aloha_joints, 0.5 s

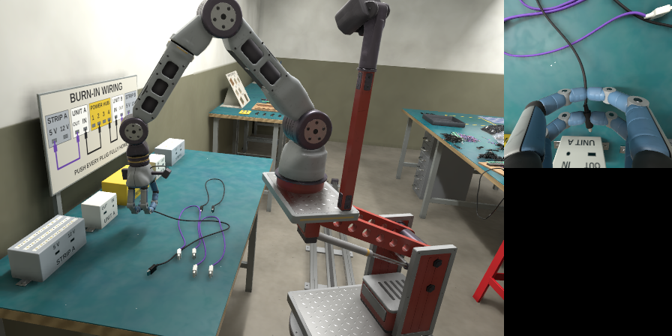R joints -5 39 110 4 36 -69, 783 57 61, -9 3 -100, 32 95 0, 0, tips 18 -7 132, 18 6 132, -18 10 128, -18 -11 129. Torso joints 409. Base. Camera 729 1077 570, -23 -91 -34, -97 23 6
[-0.094, 0.684, 1.918, 0.065, 0.628, -1.209, 0.00, 0.018, -0.007, 0.132, 0.018, 0.006, 0.132, -0.018, 0.010, 0.128, -0.018, -0.011, 0.129, 0.409, 0.000, 0.000, 0.000]

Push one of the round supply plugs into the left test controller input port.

[0.009, 0.780, 1.794, 0.052, 0.657, -1.188, 0.00, 0.018, 0.012, 0.116, 0.018, -0.023, 0.107, -0.018, -0.013, 0.112, -0.018, 0.014, 0.112, 0.409, 0.000, 0.000, 0.000]
